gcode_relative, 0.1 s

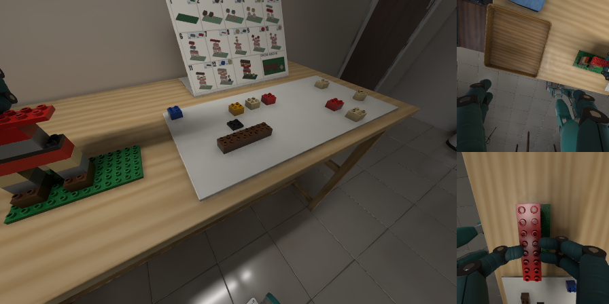R 475 83 891, -6 3 -100, 97 -22 -7, 21, tips 0 -21 128, 12 16 130, -12 16 130. L 439 400 1123, 0 0 -100, 0 -100 0, 126, tips 0 75 145, 12 -74 147, -12 -74 147. Base. Head -39 46. Camera 168 -51 1000, 54 -44 -72, -63 -78 0

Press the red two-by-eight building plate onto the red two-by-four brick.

T1 G91 G1 X0.6 Y0.8 Z6.6 A0.0 B0.0 C0.0 S5.1
T1 M100 (thumb) 0.0 -4.9 3.1
T1 M100 (index) 0.0 3.1 1.9
T1 M100 (middle) 0.0 3.1 1.8
